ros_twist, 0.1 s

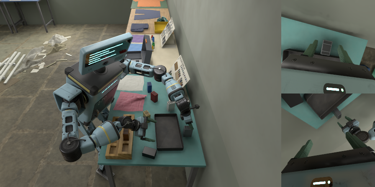R 546 -89 1038, 62 55 -56, -37 84 40, 110. L 704 180 927, 34 20 -92, 51 -86 0, 66. Base. Camera 882 -768 1975, -41 65 -64, 86 52 -2

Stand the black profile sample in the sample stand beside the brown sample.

right_twist: {linear: {x: -0.061, y: -0.018, z: -0.139}, angular: {x: -0.58, y: 0.39, z: -0.07}}
right_gripper: {position: 0.110}
left_twist: {linear: {x: 0.000, y: 0.000, z: 0.000}, angular: {x: 0.00, y: 0.00, z: 0.00}}
left_gripper: {position: 0.066}
cmd_vel: {linear: {x: 0.000, y: 0.000}, angular: {z: 0.00}}
